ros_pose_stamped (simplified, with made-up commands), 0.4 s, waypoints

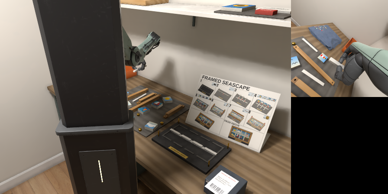R 688 -155 199, 0 0 -100, 63 78 0, 2, tips 22 40 128, 24 68 130, 8 54 76, -13 51 68. Base. Camera -799 -155 782, 88 -3 -47, -5 -100 -3
pose: {position: {x: 0.6883, y: -0.1555, z: 0.1987}, orientation: {x: 0.332, y: 0.943, z: -0.002, w: 0.001}}
gripper: {position: 0.0023}
thumb: {thumb_x: 0.0223, thumb_y: 0.0401, thumb_z: 0.1280}
index: {index_x: 0.0244, index_y: 0.0685, index_z: 0.1305}
middle: {middle_x: 0.0083, middle_y: 0.0544, middle_z: 0.0757}
ring: {ring_x: -0.0134, ring_y: 0.0513, ring_z: 0.0678}
base: {forward: 0.0000, left: 0.0000, turn_left: 0.000}

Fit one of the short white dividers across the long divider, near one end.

pose: {position: {x: 0.6842, y: -0.1550, z: 0.2022}, orientation: {x: 0.332, y: 0.943, z: -0.001, w: 0.004}}
gripper: {position: 0.0000}
thumb: {thumb_x: 0.0227, thumb_y: 0.0441, thumb_z: 0.1258}
index: {index_x: 0.0249, index_y: 0.0635, index_z: 0.1279}
middle: {middle_x: 0.0083, middle_y: 0.0540, middle_z: 0.0759}
ring: {ring_x: -0.0133, ring_y: 0.0505, ring_z: 0.0682}
base: {forward: -0.0274, left: -0.0001, turn_left: 0.027}
